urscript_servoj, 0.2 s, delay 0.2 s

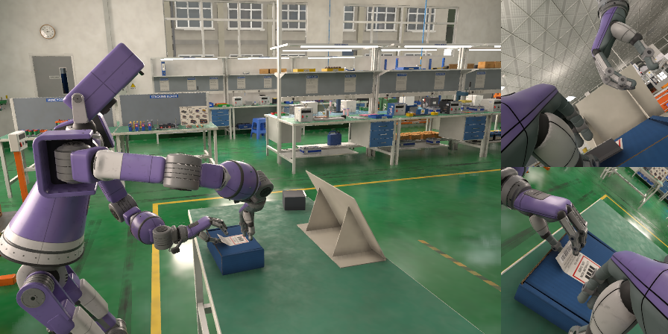R joints 108 34 -110 63 130 -59 -77, 560 -159 151, 0 -11 -99, -1 99 -11, 31, tips 15 24 124, 21 70 125, 4 70 125, -13 70 122. L joints 37 12 -68 91 -73 -67 95, 497 -35 102, 82 1 -57, -57 -1 -82, 19, tips 15 -28 125, 21 -63 125, 4 -62 125, -12 -63 122. Torso joints 478. Base. Camera 192 -1287 691, 31 92 -24, 95 -33 -2
servoj([1.8847, 0.5958, -1.9170, 1.1037, 2.2737, -1.0374, -1.3389]) # right
rq_move(173) # right
set_thumb([0.015, 0.024, 0.124]) # right
set_index([0.021, 0.070, 0.125]) # right
set_middle([0.004, 0.070, 0.125]) # right
set_ring([-0.013, 0.070, 0.122]) # right
servoj([0.6447, 0.2099, -1.1781, 1.5860, -1.2816, -1.1621, 1.6523]) # left
rq_move(204) # left
set_thumb([0.015, -0.028, 0.125]) # left
set_index([0.021, -0.063, 0.125]) # left
set_middle([0.004, -0.062, 0.125]) # left
set_ring([-0.012, -0.063, 0.122]) # left
set_torso([0.478])
set_base([0.000, 0.000, 0.0000])

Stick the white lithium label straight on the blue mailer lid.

servoj([1.8619, 0.5135, -1.9179, 1.1274, 2.2380, -0.9644, -1.2451]) # right
rq_move(174) # right
set_thumb([0.015, 0.024, 0.125]) # right
set_middle([0.004, 0.070, 0.126]) # right
servoj([0.6443, 0.2088, -1.1787, 1.5835, -1.2822, -1.1621, 1.6538]) # left
rq_move(207) # left
set_thumb([0.015, -0.029, 0.125]) # left
set_base([0.000, 0.000, 0.0002])
